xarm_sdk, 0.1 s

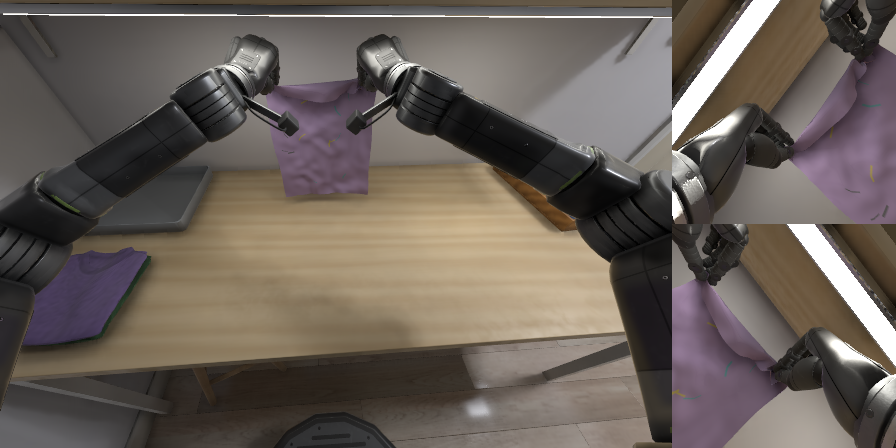R 734 -96 347, 85 3 -53, 48 39 79, 0, tips 13 39 125, 21 45 124, 4 51 127, -12 47 122, -28 49 109. L 729 99 347, 85 2 -53, -50 36 -79, 0, tips 15 -37 125, 22 -50 126, 3 -50 125, -12 -47 122, -28 -49 109. Base. Head -3 36. Camera 170 -5 496, 69 -4 -72, -5 -100 1
right.set_servo_cartesian([733.6, -96.3, 347.4, 124.1, 18.6, 103.9])
right.set_gripper_position(0)
right.move_thumb(13.4, 38.6, 125.1)
right.move_index(21.1, 45.2, 123.8)
right.move_middle(3.8, 50.8, 126.5)
right.move_ring(-12.5, 47.0, 121.8)
right.move_little(-27.9, 48.7, 108.7)
left.set_servo_cartesian([728.6, 98.9, 347.4, -124.0, 18.4, -100.6])
left.set_gripper_position(0)
left.move_thumb(14.7, -37.2, 125.0)
left.move_index(21.6, -49.8, 125.5)
left.move_middle(3.3, -50.2, 125.3)
left.move_ring(-12.2, -47.0, 121.8)
left.move_little(-28.0, -49.2, 109.2)
base.move(0.0, 0.0, 0.0)
head.move(-3.0, 36.1)

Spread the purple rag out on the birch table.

right.move_thumb(15.8, 51.8, 120.9)
right.move_index(20.4, 41.1, 122.8)
right.move_middle(4.4, 45.5, 123.9)
right.move_little(-27.8, 48.7, 108.8)
left.set_servo_cartesian([728.6, 98.9, 347.3, -124.0, 18.4, -100.6])
left.move_thumb(15.7, -50.9, 120.5)
left.move_index(20.5, -42.4, 122.8)
left.move_middle(3.7, -47.2, 123.9)
left.move_little(-27.9, -49.2, 109.2)
base.move(0.0, 0.1, 0.0)
